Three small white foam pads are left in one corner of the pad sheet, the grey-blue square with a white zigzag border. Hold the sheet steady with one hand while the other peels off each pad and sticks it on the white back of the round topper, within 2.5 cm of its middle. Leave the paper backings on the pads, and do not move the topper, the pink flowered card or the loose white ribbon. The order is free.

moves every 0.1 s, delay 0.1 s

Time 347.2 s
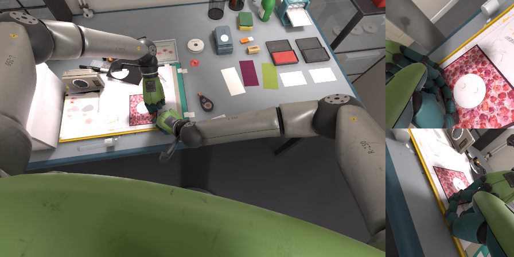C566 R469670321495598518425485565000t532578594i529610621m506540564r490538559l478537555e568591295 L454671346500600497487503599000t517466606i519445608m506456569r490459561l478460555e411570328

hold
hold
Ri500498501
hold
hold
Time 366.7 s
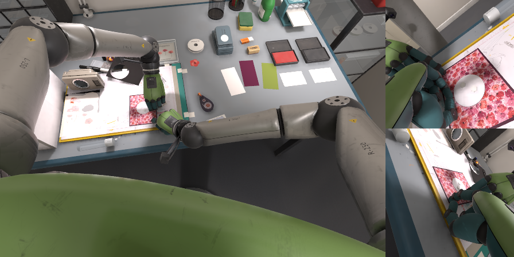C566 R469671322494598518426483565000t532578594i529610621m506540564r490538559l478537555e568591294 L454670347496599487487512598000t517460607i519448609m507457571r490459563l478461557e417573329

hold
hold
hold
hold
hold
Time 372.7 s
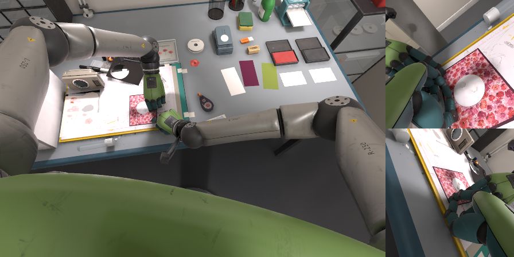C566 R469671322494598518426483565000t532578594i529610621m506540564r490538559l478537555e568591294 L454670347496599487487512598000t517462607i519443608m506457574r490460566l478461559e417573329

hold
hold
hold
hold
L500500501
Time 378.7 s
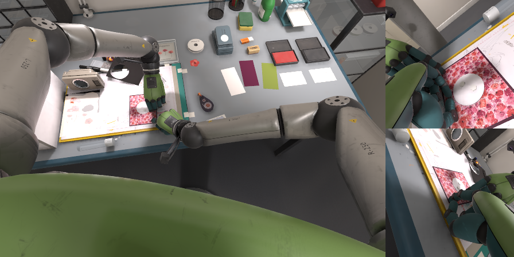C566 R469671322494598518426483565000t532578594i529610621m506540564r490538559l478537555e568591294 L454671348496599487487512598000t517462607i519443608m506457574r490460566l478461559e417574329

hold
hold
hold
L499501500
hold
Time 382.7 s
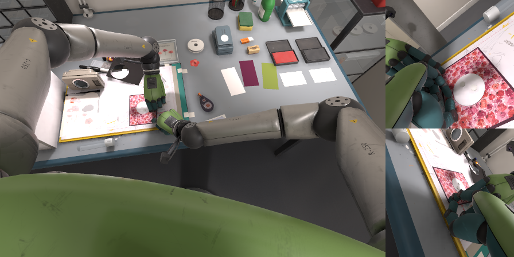C566 R469671322494598519426483565000t532578594i529610622m506540564r490538559l478537555e569592294 L454671347496599487487512598000t517462607i519444608m506457574r490460566l478461559e417574328

Ri500501499 L500500499
L500500499
hold
Ri500499500
hold
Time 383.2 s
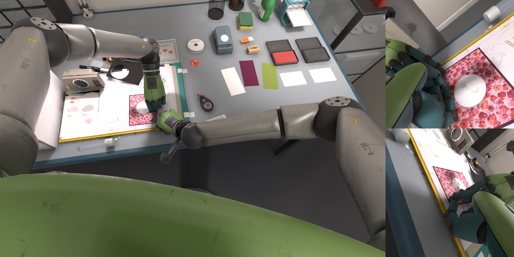C566 R469671321494598519426483565000t532578594i529611621m506540564r490538559l478537555e569592294 L454671347496599487487512598000t517462607i519444608m506457574r490460566l478461559e417574328

hold
Ri500499501
hold
Ri500498501
hold
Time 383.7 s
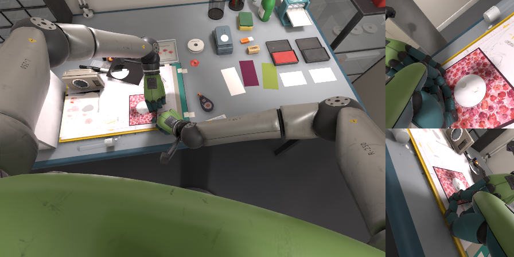C566 R469671322494598519426483565000t532578594i529611621m506540564r490538559l478537555e569592294 L454671347496599487487512598000t517462607i519444608m506457574r490460566l478461559e417574328

hold
hold
hold
hold
hold
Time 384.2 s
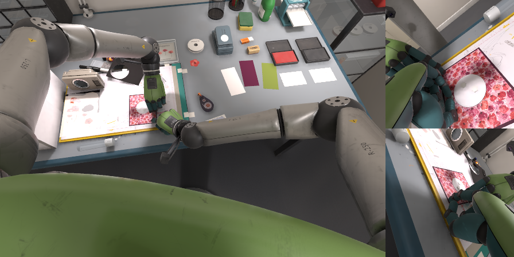C566 R469671322494598519426483565000t532578594i529610621m506540564r490538559l478537555e569592294 L454671347496599487487512598000t517462607i519444608m506457574r490460566l478461559e417574328

hold
hold
L500500499
hold
Ri500498501
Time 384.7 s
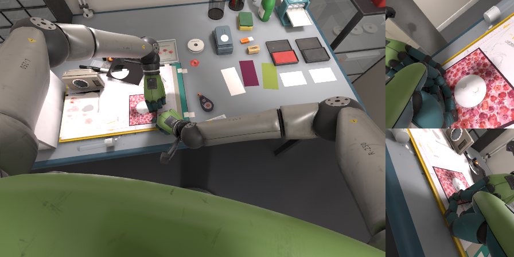C566 R469671322494598519426483565000t532578594i529610621m506540564r490538559l478537555e569592294 L454671346496599487487512598000t517462607i519444608m506457574r490460566l478461559e417574328

L500500499
hold
hold
Ri500498500 L501500499
hold
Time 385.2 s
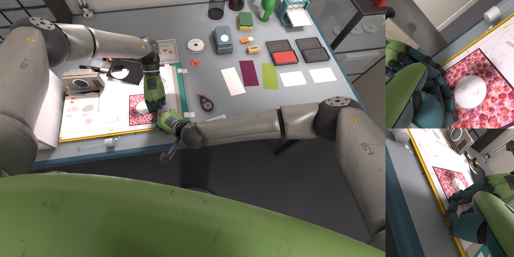C566 R469671322494598519426483565000t532578594i529610622m506540564r490538559l478537555e569592294 L454671346496599487487512598000t517462607i519444608m506457574r490460566l478461559e416574328

hold
hold
Ri500498501
hold
hold
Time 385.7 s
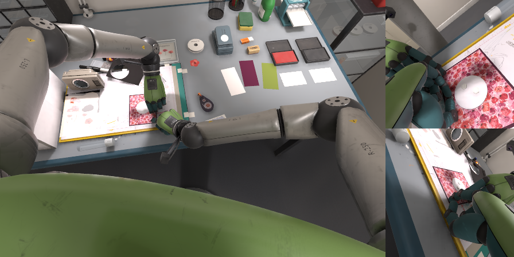C566 R469671322494598519426483565000t532578594i529610621m506540564r490538559l478537555e569592294 L454671346496599487487512598000t517462607i519444608m506457574r490460566l478461559e416574328

hold
hold
hold
hold
hold
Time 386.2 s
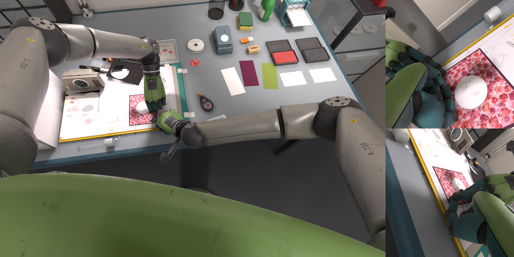C566 R469671322494598519426483565000t532578594i529610621m506540564r490538559l478537555e569592294 L454671346496599487487512598000t517462607i519444608m506457574r490460566l478461559e416574328

hold
hold
hold
hold
L500500501
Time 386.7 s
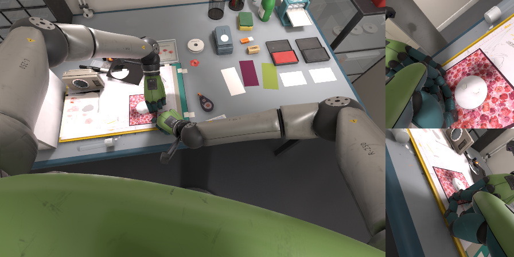C566 R469671322494598519426483565000t532578594i529610621m506540564r490538559l478537555e569592294 L454671346496599487487512598000t517462607i519444608m506457574r490460566l478461559e416574328

hold
Lt500503500i499498500
hold
Li500498500
Ri500497501
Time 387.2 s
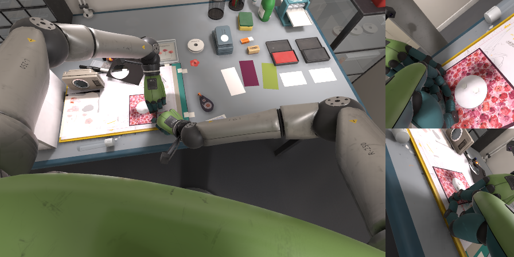C566 R469671322494598519426483565000t532578594i529610621m506540564r490538559l478537555e569592294 L454671346496599487487512598000t517464606i518442608m506457574r490460566l478461559e416574328

Lt500502500i500498500
Lt500503500i499497500
hold
hold
hold
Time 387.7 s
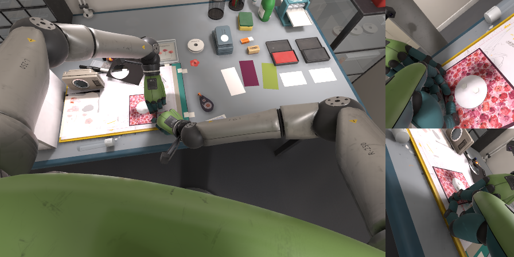C566 R469671322494598519426483565000t532578594i529610621m506540564r490538559l478537555e569592294 L454671346496599487487512598004t517467606i518439608m506457574r490460566l478461559e416574328

L499500500502500501500
L499500499505500501500
L500500498506500500500
Ri500498502 L499500498505500500500
L499500499503500501500
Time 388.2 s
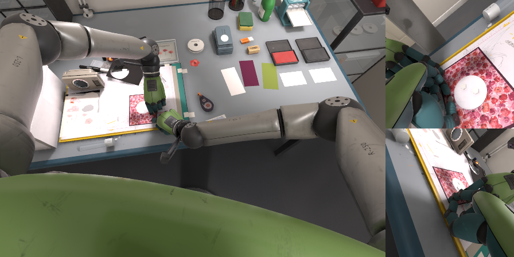C566 R469671322494598519426483565000t532578594i529610621m506540564r490538559l478537555e569592294 L454671346495600494487505599005t517467606i518439608m506457574r490460566l478461559e414572328

Ri500498501
Ri500495501
hold
Ri500498500
Ri500499500
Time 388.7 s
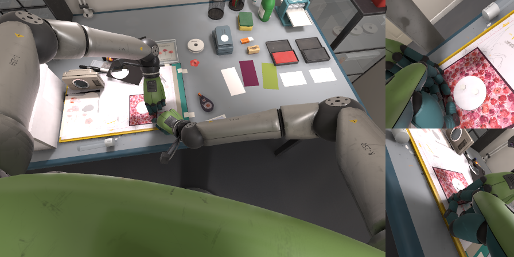C566 R469670322493598519426483565000t532578594i529609622m506540564r490538559l478537555e569592294 L454671346495600496487503599005t517467606i518439608m506457574r490460566l478461559e413571328

hold
Ri500499501
hold
hold
Ri500499500
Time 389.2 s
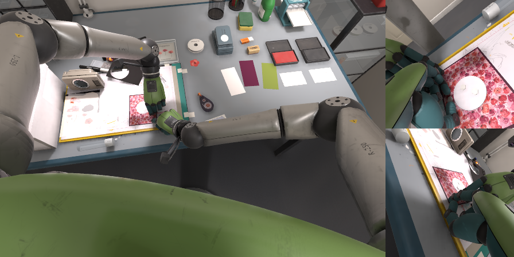C566 R469671322494598519426483565000t532578594i529610622m506540564r490538559l478537555e569592294 L454671346495600496487503599005t517467606i518439608m506457574r490460566l478461559e413571328

hold
Ri500500499
Ri500499500
hold
hold
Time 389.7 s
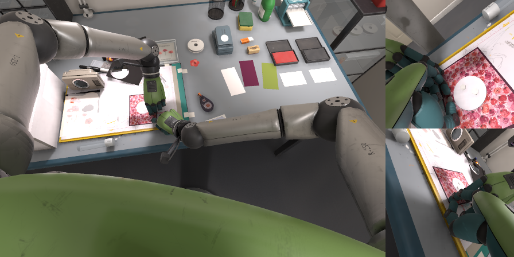C566 R469671322494598519426483565000t532578594i529610621m506540564r490538559l478537555e569592294 L454671346495600496487503599005t517467606i518439608m506457574r490460566l478461559e413571328

hold
hold
hold
hold
Ri500499501
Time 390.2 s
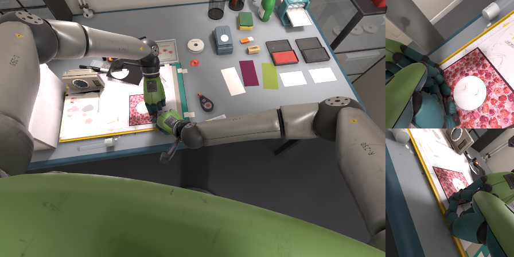C566 R469671322494598519426483565000t532578594i529610621m506540564r490538559l478537555e569592294 L454671346495600496487503599005t517467606i518439608m506457574r490460566l478461559e413571328

hold
Ri500498501
hold
hold
hold
